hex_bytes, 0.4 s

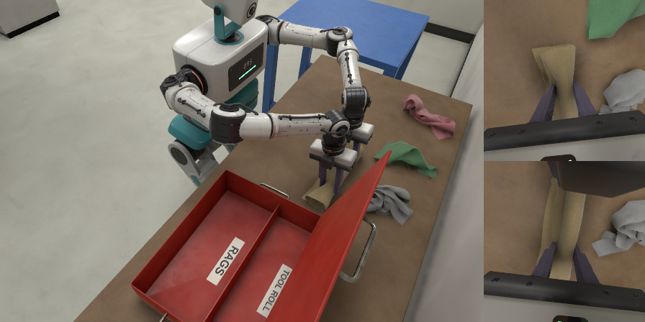R 292 870 633, 13 99 -9, 81 -16 -57, 38. L 368 870 741, 13 99 -10, 81 -17 -56, 38. Base. Camera 904, 0 76 65, 100 -1 0

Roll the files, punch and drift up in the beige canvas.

8057F382E82680C804A087FD7E882F82981D803A09800800800
